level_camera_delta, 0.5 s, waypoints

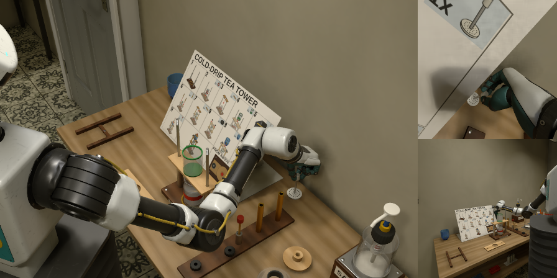R 261 1063 1018, 0 100 0, 82 0 57, 7, tips 15 35 124, 24 57 126, 6 57 126, -10 40 66, -21 39 60. Base. Camera 1148, 0 67 74, 100 0 0

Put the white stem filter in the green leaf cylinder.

R497453496500500500493t502521492i498491496m499492495r500500495l501501495 B500500500
